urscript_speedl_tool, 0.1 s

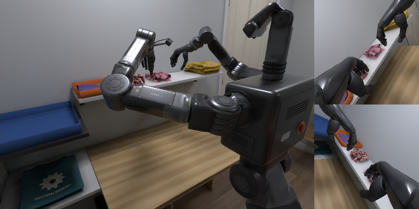R 112 154 1031, -23 97 12, -85 -26 45, 41, tips 15 19 124, 21 75 126, 4 75 125, -13 76 122, -27 78 109. L -37 155 941, -1 97 26, 3 26 -97, 41, tips 15 -19 125, 21 -75 125, 4 -75 125, -13 -76 122, -28 -78 109. Base. Camera 1493, -2 35 94, 100 5 0

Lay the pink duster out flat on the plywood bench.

speedl(in_tool([-0.086, 0.011, 0.022, -0.01, -0.03, 0.07]), a=5) # right
rq_move(78) # right
set_thumb([0.000, -0.048, 0.000]) # right
set_index([0.000, 0.059, 0.000]) # right
set_middle([0.000, 0.059, 0.000]) # right
set_ring([0.000, 0.059, 0.000]) # right
set_little([0.000, 0.060, -0.009]) # right
speedl(in_tool([0.017, -0.080, 0.029, 0.08, -0.07, -0.07]), a=5) # left
rq_move(79) # left
set_thumb([0.000, 0.056, 0.000]) # left
set_index([0.000, -0.057, 0.000]) # left
set_middle([0.000, -0.057, 0.000]) # left
set_ring([0.000, -0.059, 0.000]) # left
set_little([0.000, -0.048, 0.001]) # left
set_base([0.000, 0.000, 0.00])
